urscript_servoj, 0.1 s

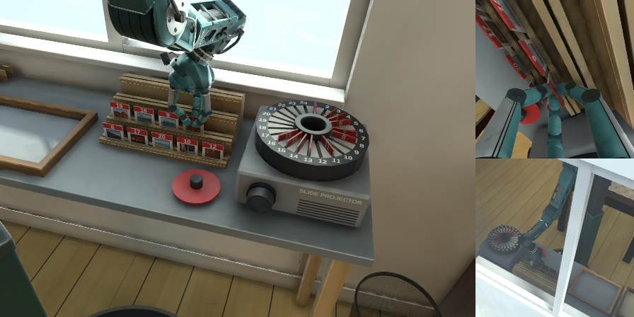R joints -19 20 58 29 -106 49, 396 161 86, 0 0 -100, 88 -48 0, 8, tips 0 -12 153, 10 6 153, -11 6 153. Torso joints 838. Base. Camera -99 -412 591, 59 50 -63, 69 -72 7
servoj([-0.3239, 0.3478, 1.0204, 0.5123, -1.8446, 0.8469])
rq_move(242)
set_thumb([0.000, -0.012, 0.153])
set_index([0.010, 0.006, 0.153])
set_middle([-0.011, 0.006, 0.153])
set_torso([0.838])
set_base([0.000, 0.000, 0.0000])

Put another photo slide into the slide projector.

rq_move(255)
set_thumb([0.000, -0.007, 0.153])
set_index([0.009, 0.006, 0.153])
set_middle([-0.006, 0.003, 0.153])
set_base([0.000, 0.000, -0.0003])
